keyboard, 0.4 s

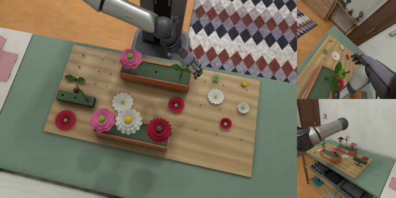R 121 899 442, 0 100 0, 82 0 -57, 81, tips 12 -30 91, 18 109 90, 3 106 94, -11 104 92. Base. Camera 1859, -1 95 32, 100 1 0

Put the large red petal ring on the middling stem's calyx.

> r15 thumb 0 10 8 index 0 -13 10 middle 0 -11 8 ring 0 -11 9
